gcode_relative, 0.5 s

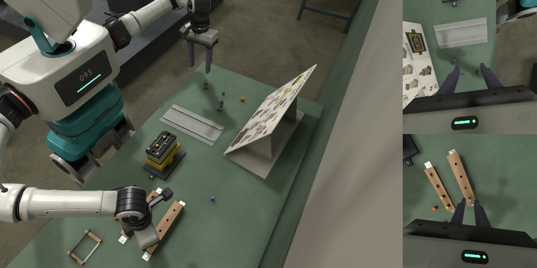R 547 -249 97, 0 0 -100, 87 -50 0, 26. L 345 371 228, 0 0 -100, -100 -1 0, 65. Base. Camera 781 -351 882, -31 52 -80, 86 52 1

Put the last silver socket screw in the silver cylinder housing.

T1 G91 G1 X0.0 Y-0.2 Z-10.2
